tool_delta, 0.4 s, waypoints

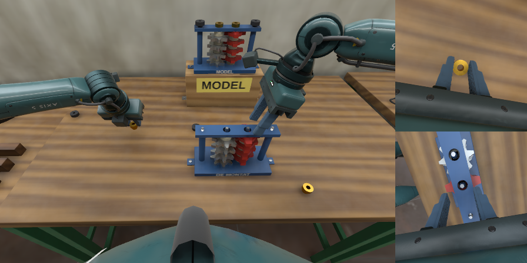R 143 313 332, -27 96 1, 4 0 100, 42. L -211 424 454, 1 90 43, 100 0 -1, 25. Base. Camera 481, 0 72 70, 100 0 0

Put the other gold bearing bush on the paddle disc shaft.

R421462470490509533501 L512591441493500515475 B500500500
